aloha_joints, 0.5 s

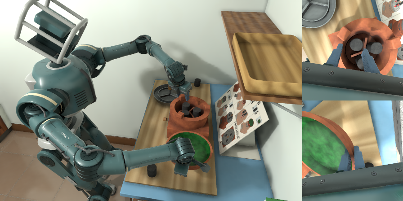R joints 88 35 -93 62 -73 74 -146, 601 -202 112, 5 34 -94, -15 -93 -34, 10. L joints 103 24 -100 80 -99 96 -69, 569 168 201, 21 32 -92, 84 -55 0, 48. Torso joints 388. Base. Camera 574 -750 876, -15 78 -61, 98 17 -2
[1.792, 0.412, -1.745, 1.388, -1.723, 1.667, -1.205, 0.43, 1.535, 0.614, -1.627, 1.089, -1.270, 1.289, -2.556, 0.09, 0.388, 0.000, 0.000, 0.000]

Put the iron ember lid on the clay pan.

[1.811, 0.869, -1.716, 1.691, -1.698, 1.577, -1.634, 0.41, 1.681, 0.434, -1.561, 0.940, -1.224, 1.463, -2.531, 0.00, 0.388, 0.000, 0.000, 0.000]
